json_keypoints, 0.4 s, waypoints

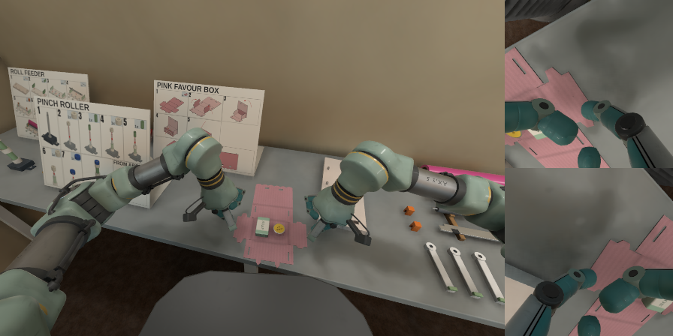R 399 -149 38, 2 21 -98, 9 97 21, 9, tips 0 0 147, 16 9 108, -17 10 108. L 420 81 37, -2 -21 -98, 9 97 -21, 9, tips 0 0 147, 16 -10 108, -17 -9 109. Base. Head 3 42. Camera 109 4 514, 74 4 -67, 5 -100 0
{"right": {"points": [396.2, -174.0, 155.6, 397.6, -163.5, 35.2, 400.2, -134.8, 41.3], "thumb": [0.0, 0.1, 146.9], "index": [16.5, 9.2, 108.3], "middle": [-16.5, 9.7, 108.2]}, "left": {"points": [422.3, 105.8, 154.9, 421.1, 95.5, 34.4, 418.3, 66.8, 40.5], "thumb": [0.0, 0.2, 146.6], "index": [16.3, -9.7, 108.4], "middle": [-16.6, -9.3, 108.6]}, "base": [0.0, 0.0, 0.000], "head": [0.051, 0.734]}

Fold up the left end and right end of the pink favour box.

{"right": {"points": [394.1, -169.4, 130.9, 395.3, -159.1, 10.4, 398.0, -130.0, 16.6], "thumb": [0.0, 0.0, 147.1], "index": [16.6, 9.3, 108.8], "middle": [-16.6, 9.7, 108.8]}, "left": {"points": [420.4, 104.0, 129.7, 419.2, 93.7, 9.2, 416.7, 64.8, 15.3], "thumb": [0.0, 0.3, 146.6], "index": [16.1, -9.6, 108.8], "middle": [-16.7, -9.3, 108.5]}, "base": [0.0, 0.1, 0.000]}
